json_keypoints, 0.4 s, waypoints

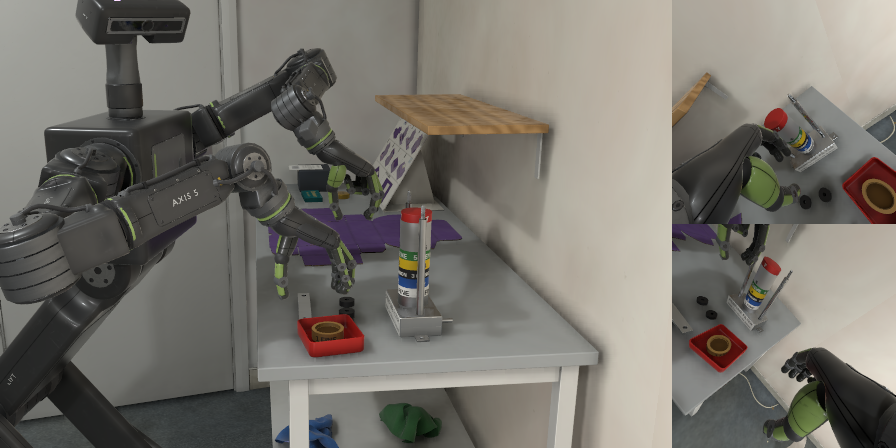R 409 -249 172, 1 1 -100, 86 52 1, 71, tips 15 4 124, 21 90 126, 4 90 125, -12 90 122, -27 90 109. L 441 27 219, 2 1 -100, -97 -25 -2, 39, tips 15 -18 125, 24 -73 126, 6 -73 126, -10 -40 66, -21 -39 60. Base. Camera 598 -1274 558, -14 95 -27, 99 15 0
{"right": {"points": [408.4, -249.4, 291.6, 370.5, -272.4, 171.2, 448.3, -225.2, 172.1], "thumb": [15.0, 3.9, 124.3], "index": [21.3, 89.6, 125.5], "middle": [3.8, 90.0, 125.4], "ring": [-12.1, 90.4, 121.8], "little": [-27.3, 90.4, 108.8]}, "left": {"points": [438.9, 25.8, 339.3, 412.6, 19.2, 218.7, 470.1, 34.0, 219.9], "thumb": [15.3, -18.5, 124.6], "index": [24.1, -72.9, 125.6], "middle": [6.5, -72.8, 125.5], "ring": [-9.8, -40.2, 66.0], "little": [-21.0, -39.3, 59.7]}, "base": [0.0, 0.0, 0.000]}

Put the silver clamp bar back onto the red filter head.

{"right": {"points": [409.3, -248.9, 291.2, 371.3, -271.9, 170.8, 449.1, -224.8, 171.6], "thumb": [15.3, 4.1, 124.5], "index": [21.3, 89.8, 125.5], "middle": [3.8, 90.2, 125.4], "ring": [-12.1, 90.8, 121.8], "little": [-27.6, 92.0, 109.1]}, "left": {"points": [388.3, 41.3, 258.4, 369.2, 36.7, 137.8, 414.5, 48.0, 139.2], "thumb": [15.3, -28.4, 122.6], "index": [23.1, -67.2, 124.6], "middle": [6.5, -67.0, 123.5], "ring": [-9.8, -40.2, 64.0], "little": [-21.0, -39.3, 57.7]}, "base": [0.2, 0.0, 0.000]}
